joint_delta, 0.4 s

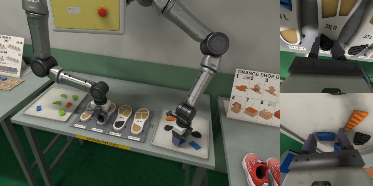R joints -25 61 -92 85 -50 -35 89, -189 -442 27, 0 0 -100, 73 -68 0, 64. L joints 0 11 -108 93 -4 -83 96, -69 -23 49, 0 1 -100, -20 -98 -1, 36. Torso joints 630. Base. Camera -895 -210 767, 83 -2 -55, 1 -100 5

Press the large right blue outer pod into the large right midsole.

R500492502486496506505472 L505492494474505521507487 B500500500
